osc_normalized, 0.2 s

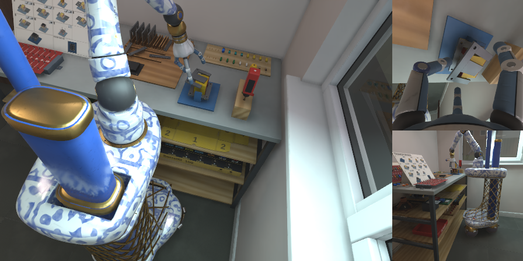R 457 -133 973, 6 -31 -95, -18 -94 29, 104, tips 0 -21 147, 69 40 147, -69 40 147. Base. Camera -395 -291 1628, 62 6 -78, 22 -97 10

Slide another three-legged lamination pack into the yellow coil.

[0.001, -0.015, 0.006, 0.271, 0.053, -0.078, -0.47, 0.000, 0.000, 0.000, 0.000, 0.000, 0.000, 0.000, 0.000, 0.000, 0.000, 0.000, 0.000]
